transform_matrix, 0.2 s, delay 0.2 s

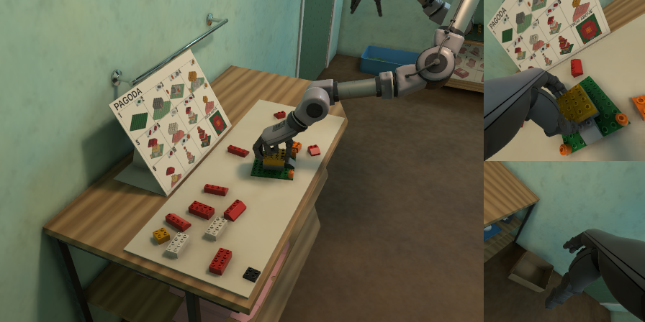R 402 -302 992, 1 -10 -100, 100 1 1, 96, tips 15 -12 123, 26 105 124, 5 106 125, -16 106 122, -40 102 103. L 457 619 814, 0 1 -100, -97 -26 0, 57, tips 15 -10 124, 24 -83 125, 5 -83 125, -12 -43 55, -28 -40 50. Base. Camera 94 1635 1583, 34 -73 -59, -91 -42 0
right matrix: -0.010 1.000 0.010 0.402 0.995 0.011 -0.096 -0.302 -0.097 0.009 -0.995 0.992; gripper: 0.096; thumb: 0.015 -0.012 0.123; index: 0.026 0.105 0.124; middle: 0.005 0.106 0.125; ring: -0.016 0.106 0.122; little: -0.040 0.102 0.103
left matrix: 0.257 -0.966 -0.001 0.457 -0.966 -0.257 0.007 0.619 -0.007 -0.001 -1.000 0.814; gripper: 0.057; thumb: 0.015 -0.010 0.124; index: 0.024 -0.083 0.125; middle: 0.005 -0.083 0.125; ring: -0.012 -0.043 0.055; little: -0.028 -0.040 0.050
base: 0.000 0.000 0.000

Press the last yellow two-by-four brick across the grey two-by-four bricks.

right matrix: -0.010 1.000 0.009 0.401 0.995 0.011 -0.097 -0.303 -0.098 0.008 -0.995 0.993
left matrix: 0.260 -0.966 -0.009 0.454 -0.966 -0.260 0.003 0.616 -0.005 0.008 -1.000 0.806; gripper: 0.044; thumb: 0.016 -0.010 0.124; index: 0.024 -0.082 0.125; middle: 0.005 -0.082 0.125; little: -0.027 -0.040 0.051
